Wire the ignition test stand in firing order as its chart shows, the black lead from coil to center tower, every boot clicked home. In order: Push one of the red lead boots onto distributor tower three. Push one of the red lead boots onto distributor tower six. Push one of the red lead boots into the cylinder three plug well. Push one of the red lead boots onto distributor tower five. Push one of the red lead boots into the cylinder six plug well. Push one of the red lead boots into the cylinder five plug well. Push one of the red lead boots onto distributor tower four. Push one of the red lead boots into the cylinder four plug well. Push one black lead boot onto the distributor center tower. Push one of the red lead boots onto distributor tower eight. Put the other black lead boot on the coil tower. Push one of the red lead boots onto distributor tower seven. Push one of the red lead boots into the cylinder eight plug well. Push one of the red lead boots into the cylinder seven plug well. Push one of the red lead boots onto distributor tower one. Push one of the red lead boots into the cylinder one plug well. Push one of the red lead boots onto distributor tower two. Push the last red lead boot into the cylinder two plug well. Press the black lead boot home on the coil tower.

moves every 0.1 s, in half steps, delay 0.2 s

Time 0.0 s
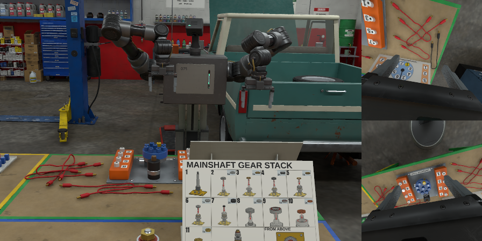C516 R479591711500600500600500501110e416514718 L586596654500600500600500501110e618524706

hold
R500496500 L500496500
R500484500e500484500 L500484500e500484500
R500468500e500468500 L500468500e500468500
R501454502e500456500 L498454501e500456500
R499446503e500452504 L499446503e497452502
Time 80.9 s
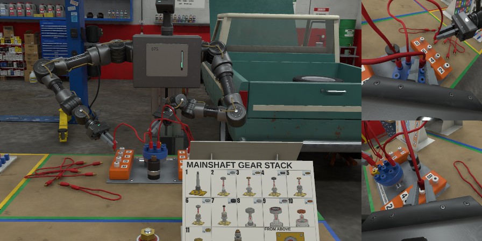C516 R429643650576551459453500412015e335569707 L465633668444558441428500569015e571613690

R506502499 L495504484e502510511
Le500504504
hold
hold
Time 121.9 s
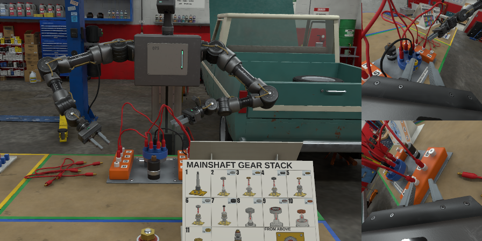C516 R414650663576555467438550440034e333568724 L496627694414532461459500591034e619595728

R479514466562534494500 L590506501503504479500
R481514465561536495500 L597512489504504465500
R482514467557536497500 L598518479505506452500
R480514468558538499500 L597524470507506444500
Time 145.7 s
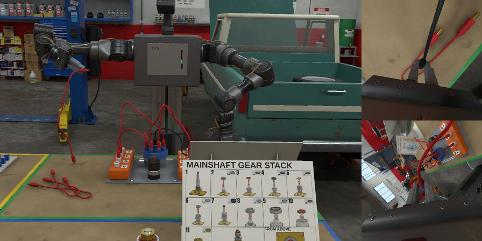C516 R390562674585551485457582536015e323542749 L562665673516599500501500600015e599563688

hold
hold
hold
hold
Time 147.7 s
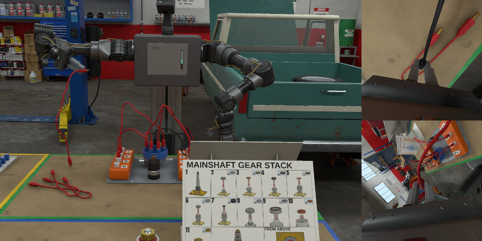C516 R390562674585551485457582536015e323542749 L562665673516599500501500600015e599563688

hold
hold
hold
hold
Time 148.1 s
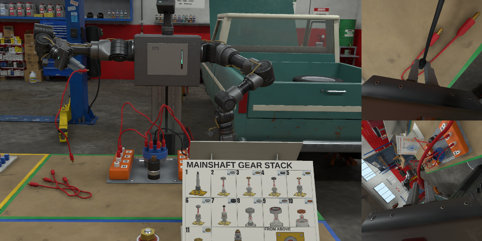C516 R390562674585551485457582536015e323542749 L562665673516599500501500600015e599563688

hold
hold
hold
hold
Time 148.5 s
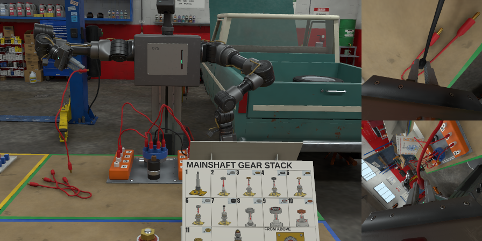C516 R390562674585551485457582536015e323542749 L562665673516599500501500600015e599563688

hold
hold
hold
hold
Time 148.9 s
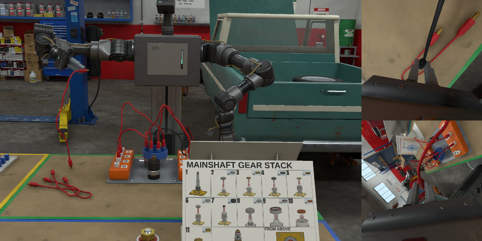C516 R390562674585551485457582536015e323542749 L562665673516599500501500600015e599563688

hold
hold
hold
hold
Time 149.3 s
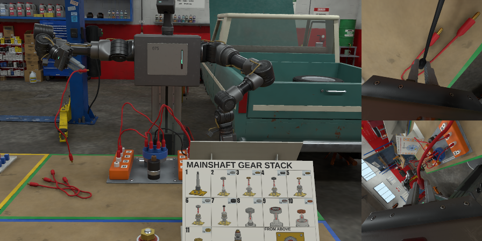C516 R390562674585551485457582536015e323542749 L562665673516599500501500600015e599563688

hold
hold
hold
hold
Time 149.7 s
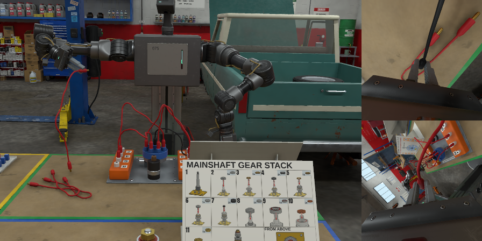C516 R390562674585551485457582536015e323542749 L562665673516599500501500600015e599563688

hold
hold
hold
hold
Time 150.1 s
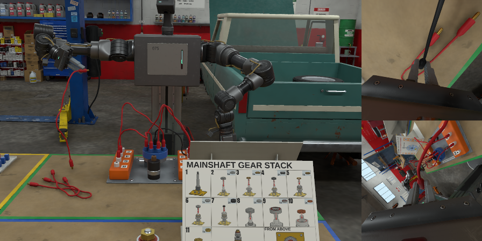C516 R390562674585551485457582536015e323542749 L562665673516599500501500600015e599563688

hold
hold
hold
hold
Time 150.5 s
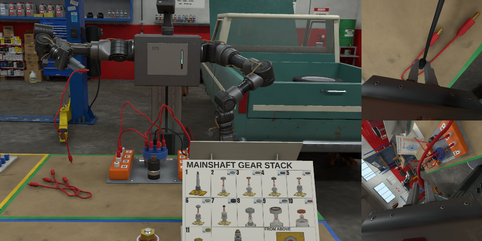C516 R390562674585551485457582536015e323542749 L562665673516599500501500600015e599563688

hold
hold
hold
hold
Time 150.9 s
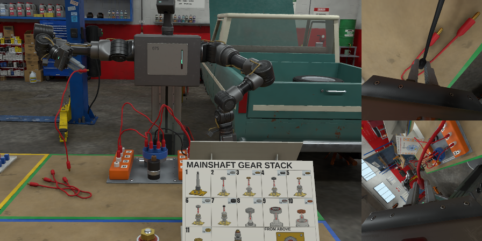C516 R390562674585551485457582536015e323542749 L562665673516599500501500600015e599563688

hold
hold
hold
hold
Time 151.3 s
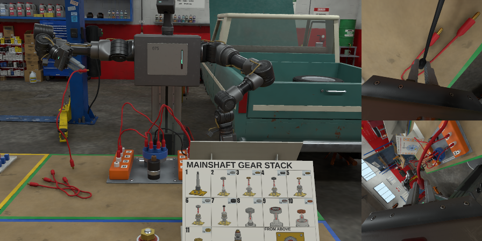C516 R390562674585551485457582536015e323542749 L562665673516599500501500600015e599563688

R501518497 L500482500
R501538494 L499462498
R502558487 L497444495
R502572477498500501500 L493430493e498436489
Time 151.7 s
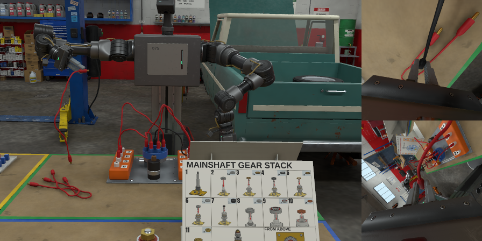C516 R390564674585551485456582536015e323543749 L562663673516599500501500600015e599560688

R510582470492498503500 L489412486499498503500e495412489
R517584471483494503500 L484400477499498506500e493398493
R526578481465484505500 L478394469495494510500e506402506
R535570495450476507500 L472394463492490517500e519420519
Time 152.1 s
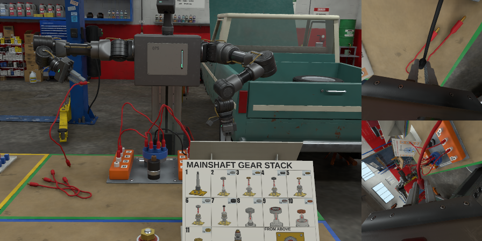C516 R392580669584551485455583532015e324543745 L561646671515599499500501600015e599543687

R545570512441472511500 L464394457487488525500e527436528
R552572527436472511500 L458402451485486528500e528448530
R558570540435470512500 L450408446486486530500
R559564546435470512500 L444416441486486530500
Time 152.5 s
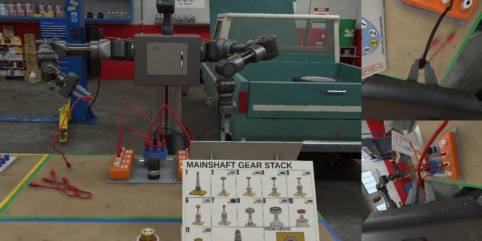C516 R400596668584550482448585492015e324546744 L554624662502600492492508599015e603528692

R561560552435470512500 L434426435486486530500
R563556555436470514500 L426434433487486532500e498504497
R568550557436470514500 L416446437488488533500e488510489
R572546554434470515500 L409462441488486533500e482516483
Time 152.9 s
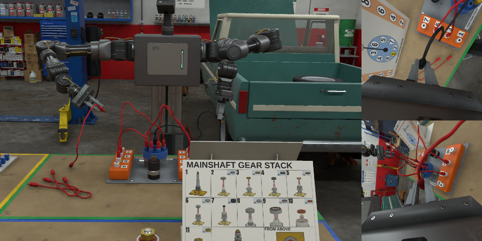C516 R412610678585548477448565444015e324549745 L541607650481596481479515597015e604525693

R574544551435470517500 L412482453488486533500
R579542547440472516500 L416502467491488534500
R584542537449478513500e525548430 L417526481491490534500
R590542524461484510500e535564420 L415548492491488534500
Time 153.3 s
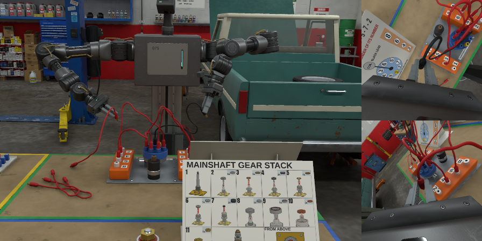C516 R428620689584546473459524412015e326553736 L522600638461587471466516593015e601531689

R600542509478494507500 L411566501492488536500
R608538492492506505500 L413578507494490536500
R615528476499522506500 L414584509494492536500
R615518461503536508500 L415584508493492535500
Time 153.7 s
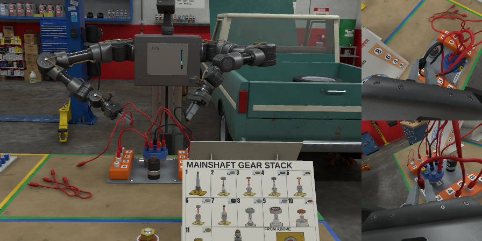C516 R448629693584545469465501406015e337569717 L504610637444574462455511589015e598550687

R606508451504546507500e624624430 L422576504494492532500
R590504444503548505500e629624457 L429568499496494528500
R567504444502536503500 L436552492497496518500
R549504446501522502500 L443540488498498508500
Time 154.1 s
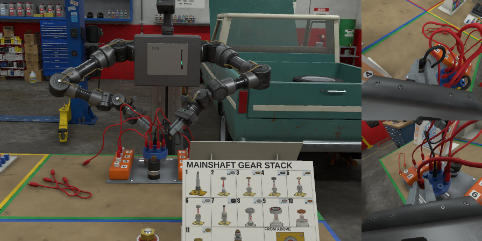C516 R471633684571550450442500418015e361594701 L486626637430557457449502586015e592574688

R531502452 L452528487
R519502462 L464520487
R510502478 L480510494
hold
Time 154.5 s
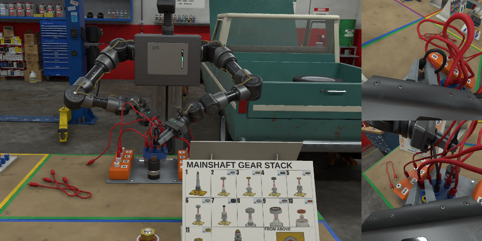C516 R480634673563551441431500427015e372596695 L476634634427552455448500585015e583581686

hold
hold
hold
hold
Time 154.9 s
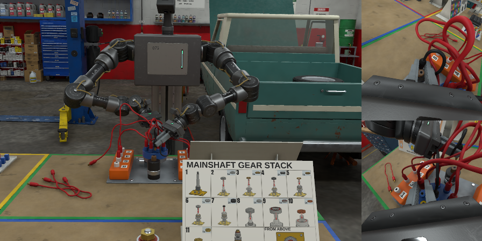C516 R481634672563551441432500427015e372595693 L474635633427553455448500585015e582581686

hold
hold
hold
hold
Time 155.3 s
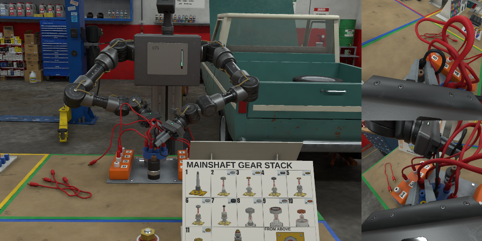C516 R481634671563551441432500427015e372595693 L474635633428553456448500585015e582581686

hold
hold
L499500498
hold
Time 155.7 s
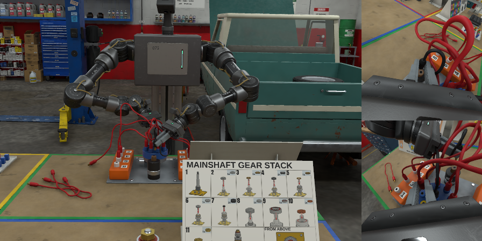C516 R481634672563551441432500427015e372595693 L474635633428553456448500585015e582581686

hold
R503510508 L494508506499498503500
R508522516497500499500 L491522512498498504500
R507526515 L491526512
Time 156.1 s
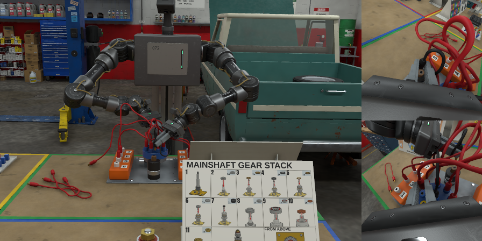C516 R482635672563551441432500427015e373596694 L474635634427552455447499585015e582582686

R503520508 L497520507498500501500
R501514502 L499516503
R500512500 L500514500
R500510500e503500498 L500512500
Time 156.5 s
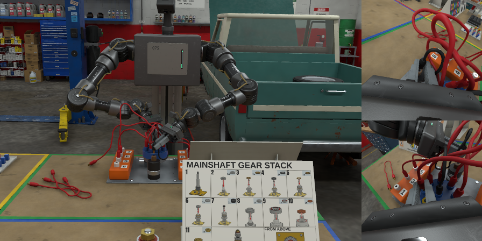C516 R483639674563550441432500427015e374602698 L473640635427551455447500585015e581585687

R500512500 L500512500
R500512500 L498514501
R500512500 L497514499
R500510500
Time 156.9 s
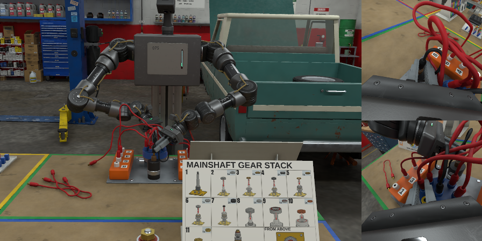C516 R483642674563550440431500427015e375603698 L473643635427551455447499585015e580587688

R500508500 L497506499
hold
hold
hold
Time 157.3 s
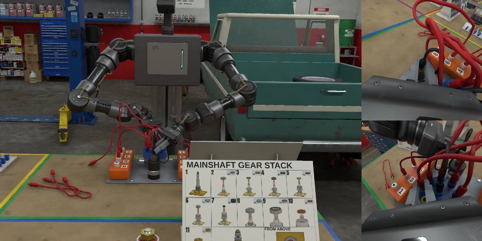C516 R483643674563550440431499427015e375603699 L473643635427551455447500585015e580588688

R500508500 L497510499e495498496
R500516500503500501500 L497518499501500497500e492500495
R500520500504500502500 L496522498
R500524500 L497522499502500496500
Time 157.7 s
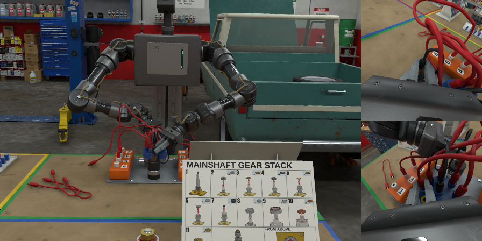C516 R483643674563550440431500427015e375603699 L473644635427551455447500585015e579587688

R500524500 L497522499
hold
hold
R500506500 L497508499500500500500
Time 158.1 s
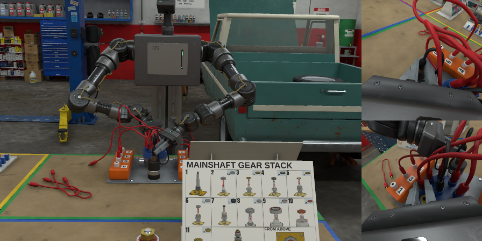C516 R483645674563550440431499428015e375604699 L473645635427551455447500585015e579587688

R501498502503500501500 L497496499
R501496502 L497494499501500502500
hold
hold
R499504503 L497502499
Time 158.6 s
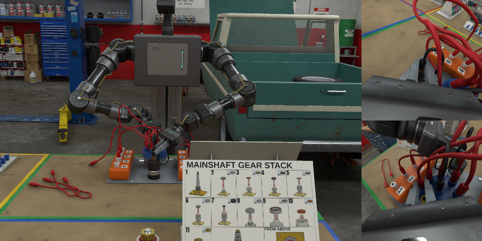C516 R483645674562551441431500428015e375604699 L473645635427552455447499585015e580587688

R499510503499498498500 L497508499
R501506502 L497506499
R501502502501500502510 L497502499498500501510
R501502502503500501507 L497500499500500500507
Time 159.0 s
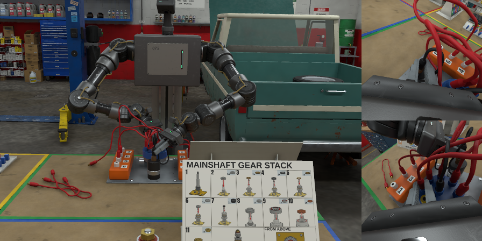C516 R483645674563549440431500427015e375604700 L473645635427551455447499585015e579588688

hold
hold
hold
hold
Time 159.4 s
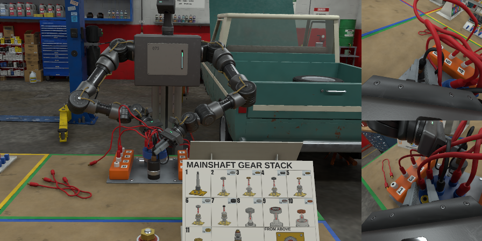C516 R483645674563550440431500427022e375604699 L473645635427551455447499585015e579587688

R498498501 L501500502
R491490508 L512490509
R480480517 L527476516
R472474527 L542464526
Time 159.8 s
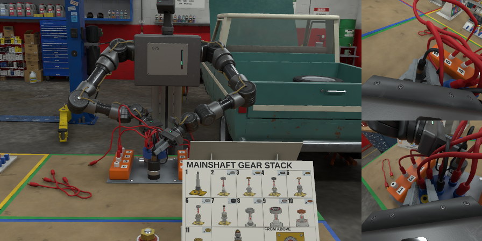C516 R483644674563550441431500427022e374604700 L473644635427551455447499585022e581587688

R465470534500498500512e466496526 L552460534500500500512
R455468537500494500500e449478524 L559460534508498505500
R447464540497486499500e430452520 L561464533519494507500
R438460541495472496500e406406509 L564470535538488512500
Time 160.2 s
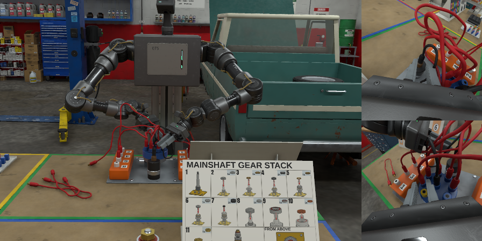C516 R476639680563551442432500427022e366602705 L482637641427551455447498585024e593582692

R429462542497462495500 L568474538552482515500
R420466538499458494500 L569482539559480515500
R416472536499458494500e401380568 L570488541563478515500
R412480529500466496500 L574496543565474514500
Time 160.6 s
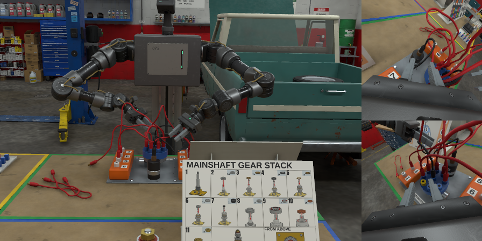C516 R462630688576547455449499414034e345579709 L496631649426557463440469574034e606574698

R408490519501480497500 L576502542565474509500
R405500503503490505500 L576510542564472508500e541468531
R404510486503496517500 L575518541564472505500e535476530
R409520472507496531500 L571526538563472503500e526488526
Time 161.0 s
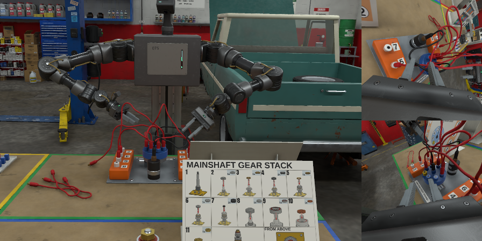C516 R443627694584545470467500406034e330562727 L512630658427564478433437538034e616568705

R411530463510496543500 L569532535564470500500
R415536454511496552500 L566538534562468497500
R417542450513494558500 L563544534562468494500
R422548447515494559500 L561550533561468492500
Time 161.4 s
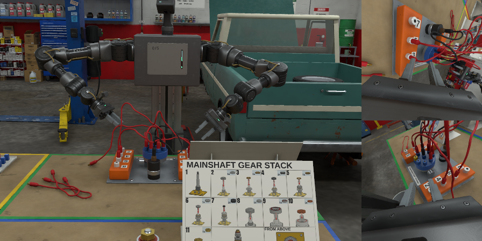C516 R424631688572565475470497405034e327553732 L527636666429570493431428490034e621566711

R427554447515494559500 L556556529559466489500
R438560449515494559500e559486383 L549558526560466486500
R445564454516492560500e575488371 L543556523559466485500
R457564461514492557500e589498374 L533552519557466481500
